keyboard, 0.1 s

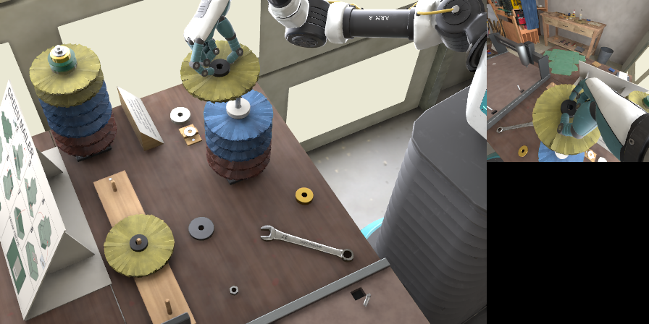R -42 857 850, 31 87 -38, -76 -1 -65, 19, tips 18 24 107, 17 72 108, 6 45 63, -10 43 56, -22 42 51. Base. Camera 1242, 0 81 59, 100 0 0

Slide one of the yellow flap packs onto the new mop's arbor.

> d8 f2 w12 q4 x15
